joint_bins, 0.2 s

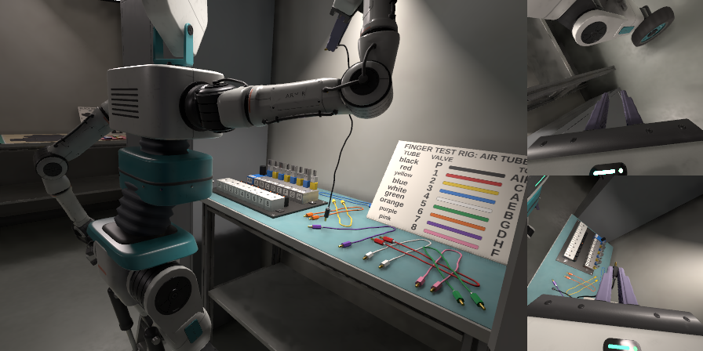R joints 104 69 -31 94 121 -105 123, 370 -308 1383, 51 64 -57, 74 1 67, 12. L joints -51 17 11 73 113 -27 -31, 63 372 513, 49 -19 -85, -77 36 -52, 30. Torso joints 376. Base. Camera -382 -810 1207, 70 68 -21, 71 -71 5

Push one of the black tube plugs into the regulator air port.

128 128 128 128 128 128 128 0 128 128 128 128 128 128 128 59 128 128 128 128
